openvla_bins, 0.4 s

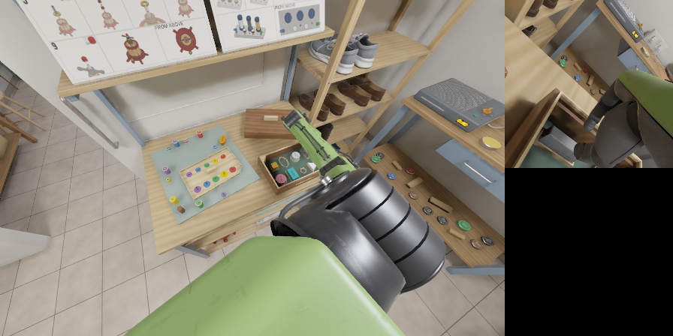R 281 -110 845, 13 66 74, 91 -37 17, 8, tips 16 31 124, 16 65 126, 7 44 66, -10 42 59. Base. Camera 1599, 0 -53 -85

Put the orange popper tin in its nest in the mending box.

128 124 122 129 133 131 24 128 128 128 128 128 128 128 128 132 128 127 132 128 128 128
